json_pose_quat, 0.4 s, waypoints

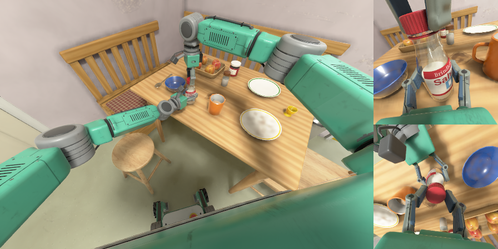R 650 -172 146, 0 0 -100, 100 0 0, 39. L 654 -178 59, 61 -77 -18, -78 -63 1, 56. Base. Head -14 53. Camera 117 -20 516, 58 -14 -80, -24 -97 0
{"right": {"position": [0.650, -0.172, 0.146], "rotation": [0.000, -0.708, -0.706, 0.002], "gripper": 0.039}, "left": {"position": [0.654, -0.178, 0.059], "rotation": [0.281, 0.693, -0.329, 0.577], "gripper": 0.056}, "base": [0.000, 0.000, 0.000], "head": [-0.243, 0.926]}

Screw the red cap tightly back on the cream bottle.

{"right": {"position": [0.652, -0.172, 0.144], "rotation": [0.001, -0.717, -0.697, 0.002], "gripper": 0.070}, "left": {"position": [0.655, -0.179, 0.058], "rotation": [0.272, 0.695, -0.321, 0.584], "gripper": 0.092}, "head": [-0.244, 0.925]}
